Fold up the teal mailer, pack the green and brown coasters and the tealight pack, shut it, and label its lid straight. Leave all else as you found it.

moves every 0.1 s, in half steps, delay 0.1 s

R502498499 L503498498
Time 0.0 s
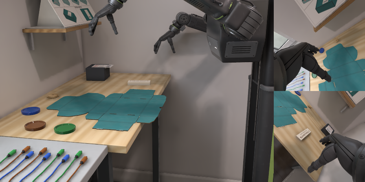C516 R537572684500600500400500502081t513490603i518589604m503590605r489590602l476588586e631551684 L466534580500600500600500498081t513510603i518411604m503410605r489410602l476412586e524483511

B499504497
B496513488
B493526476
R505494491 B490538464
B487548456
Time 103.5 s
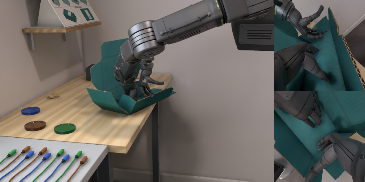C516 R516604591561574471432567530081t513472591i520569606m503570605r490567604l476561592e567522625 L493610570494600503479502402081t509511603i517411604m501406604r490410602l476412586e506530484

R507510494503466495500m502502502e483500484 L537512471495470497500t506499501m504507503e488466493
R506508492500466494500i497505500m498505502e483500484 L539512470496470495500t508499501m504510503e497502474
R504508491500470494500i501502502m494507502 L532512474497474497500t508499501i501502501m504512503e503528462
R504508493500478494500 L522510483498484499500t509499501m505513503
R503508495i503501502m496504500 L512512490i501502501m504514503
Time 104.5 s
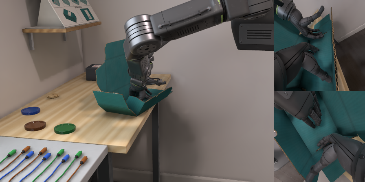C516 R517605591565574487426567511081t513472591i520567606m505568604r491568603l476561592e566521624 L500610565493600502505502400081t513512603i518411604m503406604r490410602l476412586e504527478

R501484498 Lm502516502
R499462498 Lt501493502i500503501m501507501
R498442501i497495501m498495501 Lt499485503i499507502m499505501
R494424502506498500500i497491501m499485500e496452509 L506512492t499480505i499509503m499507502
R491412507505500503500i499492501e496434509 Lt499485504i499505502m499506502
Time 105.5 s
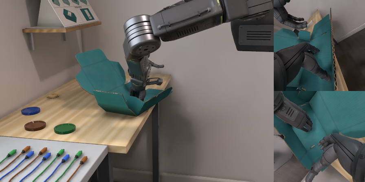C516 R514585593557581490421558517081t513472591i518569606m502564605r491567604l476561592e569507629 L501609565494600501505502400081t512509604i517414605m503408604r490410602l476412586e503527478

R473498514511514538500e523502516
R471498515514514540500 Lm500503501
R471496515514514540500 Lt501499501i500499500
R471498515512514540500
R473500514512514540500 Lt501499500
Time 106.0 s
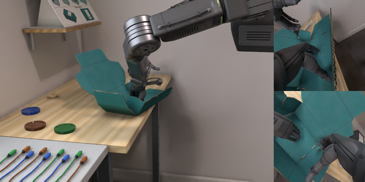C516 R506584597529595494410530531081t513472591i518569606m502564605r491567604l476561592e573507632 L501609565494600502505502400081t512510604i517413605m503408604r490410602l476412586e503527477

R473500514511514538500
R473500514511514538500
R477500513510512535500
R485500506
R494500502 Li501498499
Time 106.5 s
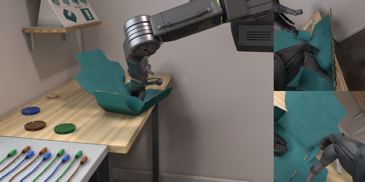C516 R499584600500600501409500542081t513472591i518569606m502564605r491567604l476561592e576511634 L501609565494600502505502400081t512509603i517413605m503408604r490410602l476412586e503527477

hold
Lt500500501
hold
R502506501499496498500
R507518502498488494500
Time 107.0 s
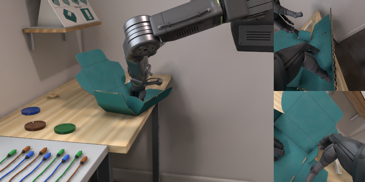C516 R498584601496600502410496543081t513472591i518569606m502564605r491567604l476561592e576512634 L501609565494600502505502400081t512510603i517414605m503408604r490410602l476412586e503527478

R511528503495484491500e502496501 Lt501495502i500499500
R511532503495486489500e499502498 Lt501496502
R509532502494492487500e494506495 Lt501497501
R508534500496496487500e490508493
R508538498495500483500 Li500499500
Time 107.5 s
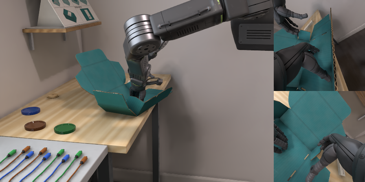C516 R500589601502600499406503535081t513472591i518569606m502562604r491567604l476561592e577512634 L501609565494600502505502400081t512510603i517413605m503408604r490410602l476412586e504527478

R507540494492504479500 Lt501499500
R506542492488506472500 Li501499500
R507544490486508467500 Lt501500500
R511540487483510463500m499512505
R516526483483512463500m499497499
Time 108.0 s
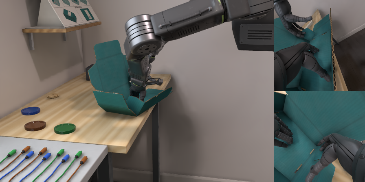C516 R502597600519598493409521536080t513472591i518569606m503559604r490568603l476561592e572513630 L501610565494600502505502400081t512509603i517413605m503408604r490410602l476412586e504527478

R523520479483512463500m500492497r502500500
R525516478483514463500m500491497r501502500
R529514477481512462500m499496498r501502500
R533514478481508462500m499499500e484516482
R535514477479506464500r501498500e487518483
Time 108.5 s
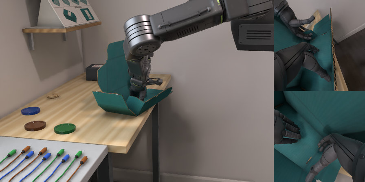C516 R506600596541589480420546540078t513472591i518569606m504554602r490572603l476561592e567516626 L501610565494600502505502400081t512509603i518412605m503408604r490410602l476412586e504527478

R533516476483506470500e487518483
R524518481488508479500
R513524488
R507524494496502495500m500499499r502499500
hold
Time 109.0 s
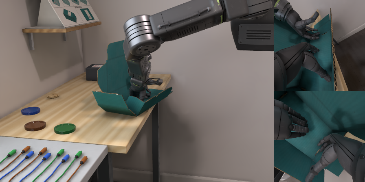C516 R513604591559574467436567536077t513472591i518569606m503554603r489571603l476561592e564520623 L501610565494600502505502400081t512510603i518412605m503408604r490410602l476412586e504527478

Ri500502500r501502500
Ri500504500
Ri499506499
Ri499508499
Ri499509499m499511504r501497500 L498492494t501500500
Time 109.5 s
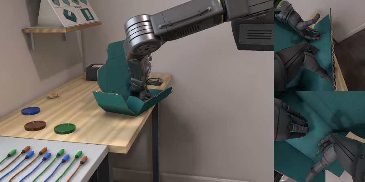C516 R513605591558575468435566537076t513472591i518568605m503553602r489570603l476561592e564520622 L501610565494600502505502400081t511509603i517412605m502408604r490410602l476412586e504527478

L494448493
L487406485
Ri501502501 L483380470t501501500i500499500e479408456
Ri501503502 L485390454501496496500e485418442
Ri502502502 L494418450504488491500t500501500e493440433
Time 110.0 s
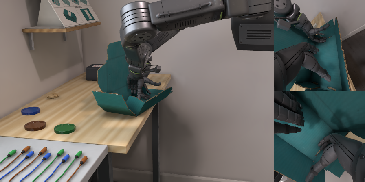C516 R513605591558575467435566537081t513472591i517568605m503562605r489568603l476561592e564520623 L498594561494600501505501400081t513510603i518411604m503411605r490410602l476412586e501517473

Ri502504501 L501446454506478484500e501476437
R506510498i502509500 L506468463509470481500e506500440
Ri501512499 L508482469510466476500
L510490470512464476500
L510492470512462476500
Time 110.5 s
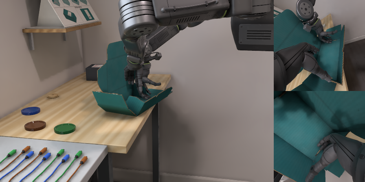C516 R513605591558575468435566537080t513472591i518566606m503563605r489568603l476561592e564520623 L499584553504600506522505403081t513510603i518412605m503411605r490410602l476412586e501512459

L512494469512462476500
L513496471512464476500
L513496471512464476500
L511496472512462478500
L511498474512462478500
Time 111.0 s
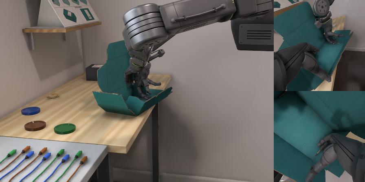C516 R513605591558575468435567537081t513472591i518567605m503563605r489568603l476561592e564520623 L502582546520596520553506415081t513510603i518412605m503411605r490410602l476412586e505518447

L512500476512464476500
L510500478512464476500
L510506476510466478500
L513518473510470483500
L514524475507478488500
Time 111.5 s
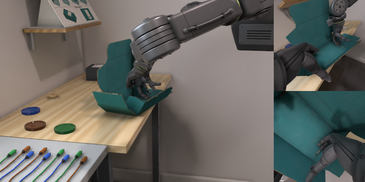C516 R513605591558575468435567537081t513472591i518567605m503563605r489568603l476561592e564520623 L505582541529589535575502434081t513510603i518412605m503411605r490410602l476412586e511525437

L510518485504488493500
hold
hold
hold
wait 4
L501512502
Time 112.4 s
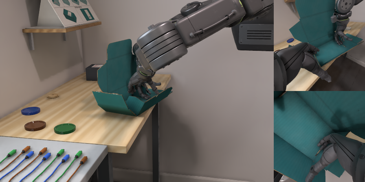C516 R513605590558575468435566537081t513472591i518567605m503563605r489568603l476561592e564520623 L506585538530587540580500440081t513510603i518412605m503411605r490410602l476412586e514529434

L502524501
L503532503
L501534504
L491526507e496506514
L481520512
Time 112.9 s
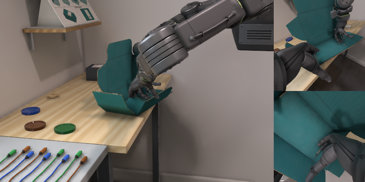C516 R513605590558575468435566537081t513472591i518567605m503563605r489568603l476561592e564520623 L506590539530587540580500439081t513510603i518412605m504411605r489409602l476412586e515531435

L473514516m499500500
L471516517
L471516517
R504510499498500499500 L475518515m498502501
R502516501504500507500 L482512511r501500499
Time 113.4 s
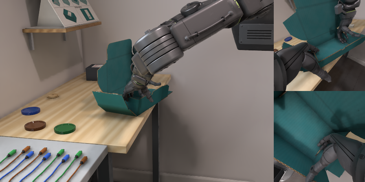C516 R513605590558575468435566537081t513472591i518567605m503563605r489568603l476561592e564520622 L501594542530587540580500439081t513510603i518412605m505409605r489410603l476412586e513532439

R501520502509500518500 Lm497502501
R501518502509500516500 L498502501
Ri499509500 Lm497501500
Ri498516500 Lr502498500
Ri497520499
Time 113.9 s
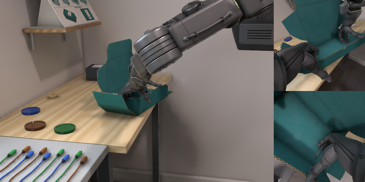C516 R512606591551581471430559540081t513468589i518563605m503562605r490565603l476561592e565519624 L499595543530587540580501440081t513510603i518412605m504411606r489411602l476412586e512532441

Lr502497500
R504512501
L501498502t500503498i500496498m497498498r502495498l500498498
L501480502t500509496i500490495m496491495r502490494l500494495
L500458500t500513493i500485491m496486490r503482488l500489491
L497444497501504502500t498515490i500484489m497478483r503481485l499488490
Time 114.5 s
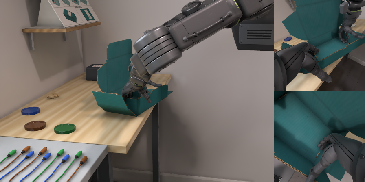C516 R512606590551581471430559540081t512468589i516564604m503562605r490565603l476561592e566519624 L499594543530587540580500440081t513513602i518410604m503409604r489407601l477410584e512532440

L493446490501510504500t499513489i500484488m501487489r500486489l498490490
L486460479503520510500t500508493i500488490m502492495r499494495l498493493
L482478472502530516500t501504495i500494494m502499500r499499500
L478490467504538520500t501502498i500499498l499497496e487434491
L475496465504540520500e482420501
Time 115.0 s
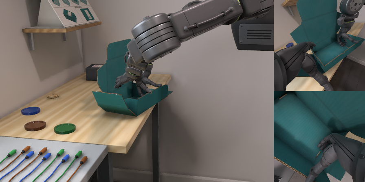C516 R512606590551581471429559540081t512468589i516564604m503562605r490565603l476561592e566519624 L497584539529588538573505432081t512531590i518389590m503389590r490388587l474396571e511523436

L477496469502534516500e480416510
R503512503 L482498474501526512500e482430518
L484498480501520512500e492460509
L484498482501518512500e512518482
L483498476502524514500
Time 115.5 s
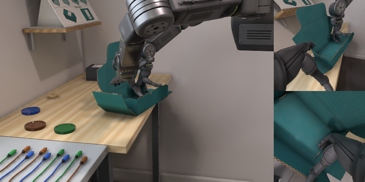C516 R512606591551581471429559540081t512468589i516564604m503562605r490565603l476561592e566519624 L492584532527591533552515416081t513531589i518390590m503389590r489388588l474394569e507508437

L480500466502534516500
L476498459504540520500
L474498460504540522500
L474498462504540522500
L474498462504540522500
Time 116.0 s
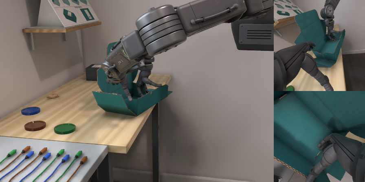C516 R512606590551581471429559540081t512468589i516564604m503562605r490565603l476561592e566519624 L488583525523593529531521407081t513531589i518390590m503389590r489388588l474394569e514520430

L474498462504540522500
L474498460504540522500
L474500462504540522500
L474502462504540522500
L473506464504540520500
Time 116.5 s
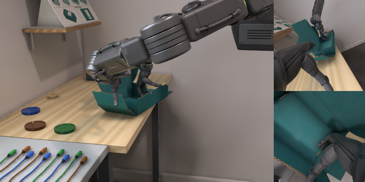C516 R512606590551581471429559540081t512468589i516564604m503562605r490565603l476561592e566519624 L481583515515595527494528404081t513531589i518390590m503389590r489388588l474394569e516524429

R501512504 L467514466503536518500
L449538467502526514500e482516538
L432564467
L447588490
L476600517
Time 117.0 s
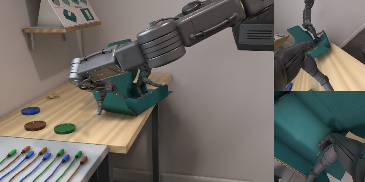C516 R512606590551581471429559540081t512468589i516564604m503562605r490565603l476561592e566520624 L473587507509596527469528409081t513531589i518390590m503389590r489388588l474394569e513528435

L499578525
L503542518
hold
hold
L501500502498500501500
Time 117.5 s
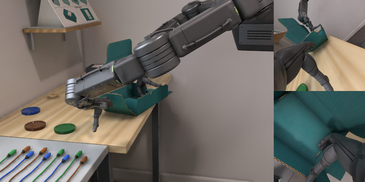C516 R512606591551581471429559540081t512468589i516564604m503562605r490565603l476561592e566520624 L468603509509596527468528410081t513531589i518390590m503389590r489388588l474394569e512536445

hold
R501512504 L505496509
L511492516498500501500
R499512504 L515490523
L515488525496498501500
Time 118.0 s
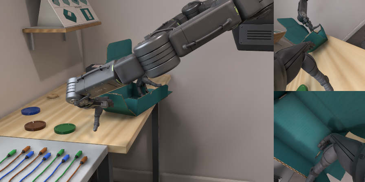C516 R512606591551581471429559540081t512468589i516564604m503562605r490565603l476561592e566520624 L469602510509596526468527409081t513531589i518390590m503389590r489388588l474394569e512535444

L514480527494498502500
L514470527492500502500e493472490
R500512506 L515462529490500503500
L517460529488500503500
L518462532488500503500
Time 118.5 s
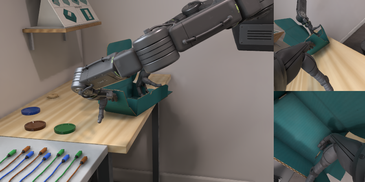C516 R512606591551581471429559540081t512468589i516563604m503562605r490565603l476561592e565520624 L472597515507598521468522408081t513531589i518390590m503390591r489388588l474394569e511531442

L518464534488500503500
L519466536488500503500
L519468538488500503500m500499500
L520472540488500503500
L522474540490500503500i500499500
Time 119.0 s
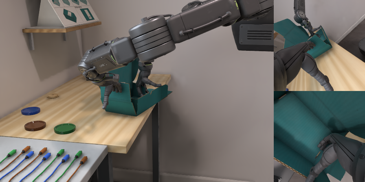C516 R512606591551581471429559540081t512468589i516563604m503562605r490565603l476561592e565520624 L476589522504599512468513406081t513531589i518391590m503390591r489388588l474394569e508525442

L517482529492500502500
hold
L502498508
Li501498498
hold
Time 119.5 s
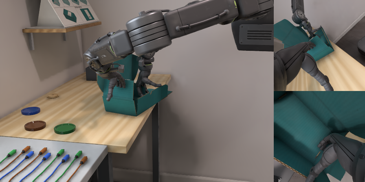C516 R512606591551581471429559540081t512468589i516564604m503562605r490565603l476561592e565520624 L479586527502600507468507406081t513531589i517391591m503389591r489388588l474394569e507522444

hold
hold
L507498517496502501500i500498499
L515494529494502502500e489484520
L520492540492500502500e487482527
L522492541490500503500
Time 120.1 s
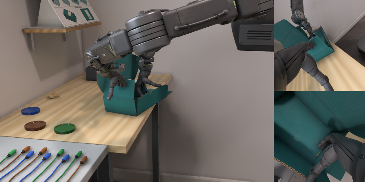C516 R512606591551581471429559540081t512468589i516563604m503562605r490565603l476561592e565520624 L480585529502600505467506406081t513531589i518390590m503389591r489388588l474394569e506521446

L522496541492500502500
L520502542493500504500
L520510540
L519516536498500501500
R501512504 L513514523
